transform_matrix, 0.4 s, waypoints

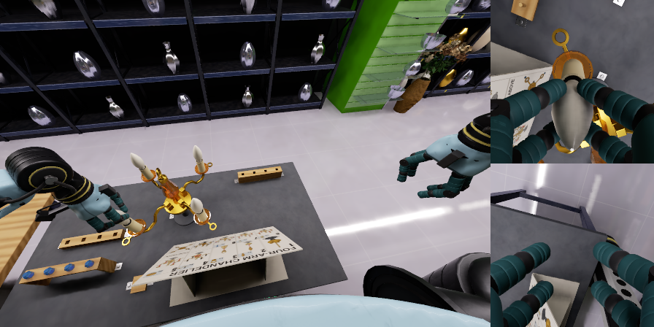R 275 -469 400, 0 0 -100, -96 -27 0, 33, tips 18 -25 131, 19 24 131, -19 24 131, -19 -24 131. L 374 311 284, 1 -2 -100, 92 38 0, 7, tips 19 11 130, 19 -12 130, -19 -10 130, -19 11 130. Base. Head -10 50. Camera 128 -14 741, 63 -11 -77, -17 -98 0
right matrix: 0.275 -0.962 0.001 0.275 -0.962 -0.275 -0.001 -0.469 0.001 -0.001 -1.000 0.400; gripper: 0.033; thumb: 0.018 -0.025 0.131; index: 0.019 0.024 0.131; middle: -0.019 0.024 0.131; ring: -0.019 -0.024 0.131
left matrix: -0.382 0.924 0.013 0.374 0.924 0.382 -0.023 0.311 -0.026 0.003 -1.000 0.284; gripper: 0.007; thumb: 0.019 0.011 0.130; index: 0.019 -0.012 0.130; middle: -0.019 -0.010 0.130; ring: -0.019 0.011 0.130
base: 0.000 0.000 0.000
head: -0.174 0.874

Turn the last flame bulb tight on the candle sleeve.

right matrix: 0.275 -0.962 0.001 0.275 -0.962 -0.275 -0.002 -0.468 0.002 0.000 -1.000 0.400; index: 0.019 0.025 0.131; ring: -0.019 -0.024 0.132
left matrix: 0.565 0.825 0.009 0.374 0.825 -0.564 -0.018 0.311 -0.010 0.018 -1.000 0.285; gripper: 0.000; thumb: 0.018 0.002 0.125; index: 0.019 0.004 0.123; middle: -0.019 0.007 0.122; ring: -0.019 -0.004 0.122
